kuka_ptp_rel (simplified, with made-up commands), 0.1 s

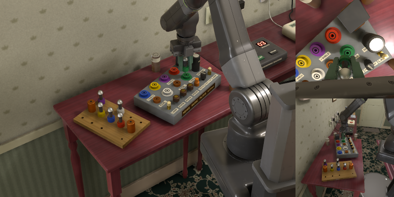R joints -14 43 94 0 43 14, 526 52 901, 0 0 -100, 0 -100 0, 26. Torso joints 494. Camera -954 607 2025, 75 -20 -63, -28 -96 -3

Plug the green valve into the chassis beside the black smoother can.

PTP_REL {A1 0.35, A2 0.67, A3 -0.05, A4 0.00, A5 -0.62, A6 -0.36}
GRIP(17.3)
